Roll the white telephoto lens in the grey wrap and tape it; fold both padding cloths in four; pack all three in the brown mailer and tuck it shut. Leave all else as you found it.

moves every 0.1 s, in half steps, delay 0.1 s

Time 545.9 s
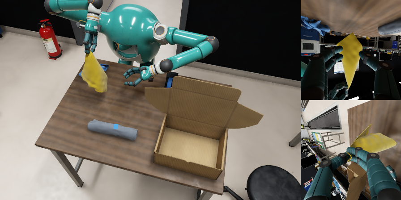C554 R422703475483572432519570569000t500494643i512498642m488503644e368686544 L466756475408538491509500400039t500529646i512472647m488473647e584729518

R502498501
hold
hold
hold
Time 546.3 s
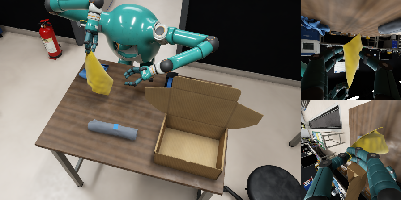C554 R423703475483571432517571569000t500494643i512498642m488503644e369686544 L466756475408537491509500400039t500529646i512472647m488473647e584729518

hold
hold
hold
hold
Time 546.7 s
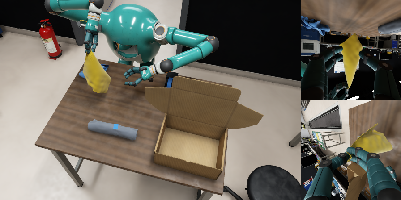C554 R423703475483571432518571569000t500494643i512498642m488503644e369686544 L466756475408537491509500400039t500529646i512472647m488473647e584729518

hold
hold
hold
hold
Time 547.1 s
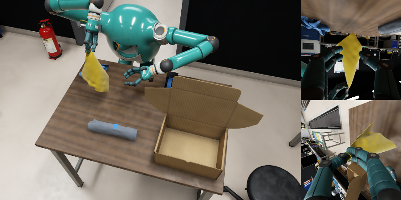C554 R423703475483571432518571569000t500494643i512498642m488503644e369686544 L466756475408537491509500400039t500529646i512472647m488473647e584729518

hold
hold
hold
hold
